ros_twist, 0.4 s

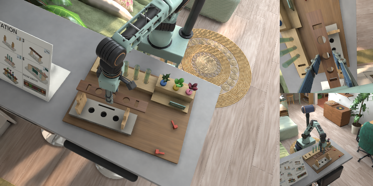R 550 -78 189, 0 0 -100, 100 3 0, 46. Base. Camera 893 77 974, -45 -6 -89, -34 94 10

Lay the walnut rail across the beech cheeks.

twist: {linear: {x: 0.098, y: -0.056, z: -0.017}, angular: {x: 0.00, y: -0.01, z: 0.02}}
gripper: {position: 0.030}
cmd_vel: {linear: {x: 0.000, y: 0.000}, angular: {z: 0.000}}
